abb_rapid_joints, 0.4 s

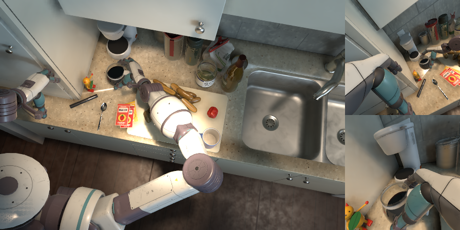R joints -11 126 36 113 137 -7 29, 762 -143 49, -4 76 -65, 100 6 1, 107, tips 21 -8 153, 30 119 155, 6 119 154. L joints 161 35 -70 122 98 -107 88, 508 17 331, 0 0 -100, -100 0 0, 119, tips 21 14 152, 30 -130 154, 6 -130 154. Torso joints 275. Camera 218 -489 1379, 28 4 -96, 19 -98 2
T_ROB_R: MoveAbsJ [-11.5,125.6,35.8,113.1,137.3,-7.5,29.1], vmax, fine, tool0;
T_ROB_R: g_MoveTo 106.6;
T_ROB_R: Set_thumb [21.1,-8.3,153.2];
T_ROB_R: Set_index [29.8,118.7,154.6];
T_ROB_R: Set_middle [5.9,118.6,154.4];
T_ROB_L: MoveAbsJ [160.7,34.8,-69.6,121.8,98.3,-107.1,87.9], vmax, fine, tool0;
T_ROB_L: g_MoveTo 119.0;
T_ROB_L: Set_thumb [21.5,13.6,151.9];
T_ROB_L: Set_index [29.9,-129.6,153.6];
T_ROB_L: Set_middle [5.8,-130.1,154.5];
Set_torso [275.1];

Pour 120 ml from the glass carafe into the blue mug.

T_ROB_R: g_MoveTo 85.5;
T_ROB_R: Set_thumb [22.2,25.1,154.8];
T_ROB_R: Set_index [29.4,99.6,156.3];
T_ROB_R: Set_middle [5.9,109.9,154.4];
